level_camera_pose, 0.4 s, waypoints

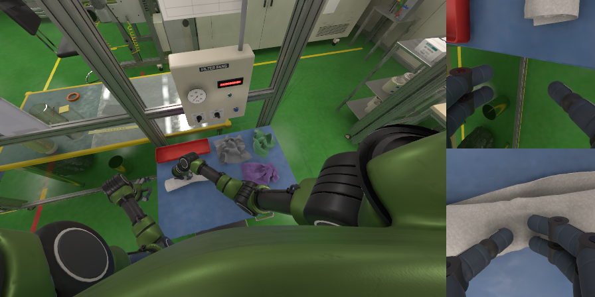R -233 915 282, 0 100 0, 97 0 23, 14, tips 0 -16 145, 12 15 146, -12 15 147. L -423 861 211, 3 87 49, 20 47 -86, 51, tips 0 35 145, 12 -33 146, -12 -33 146. Base. Camera 1773, 0 88 47, 100 0 0
R442729320500600500597500523014t500500500i500500500m500500500 L394715303503587549520547414051t500500500i500500500m500500500 B500500500

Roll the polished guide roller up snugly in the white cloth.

R443730316500600500597500523016t500499500m500503502 L394715303503587548520547414052i500499500
